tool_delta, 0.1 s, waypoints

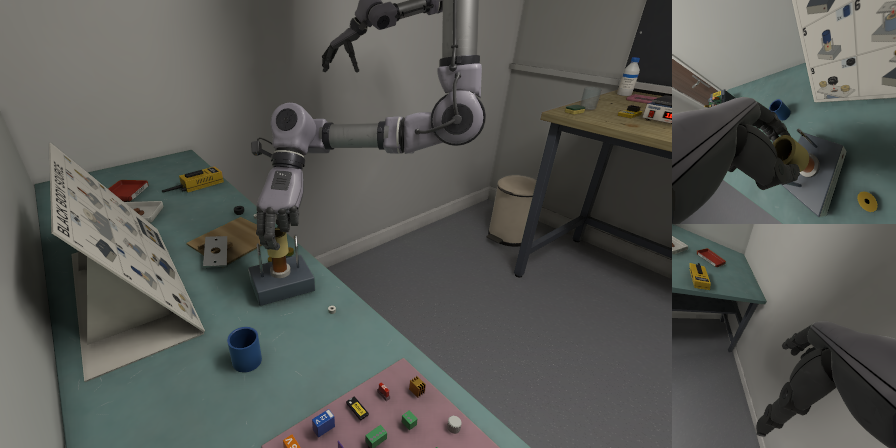R 12 270 1564, 0 100 0, -97 0 26, 96, tips 15 -12 123, 26 105 124, 5 106 125, -16 106 122, -40 102 103. L -130 436 694, 0 100 0, 25 0 97, 36, tips 15 -21 124, 23 -72 125, 5 -72 125, -12 -43 56, -28 -40 50. Base. Camera 564, -1 51 86, 100 2 0

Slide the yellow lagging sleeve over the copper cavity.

R500500500 L500500510500500499485t502482496i499508498m500507498r500500500l500500500 B500500500
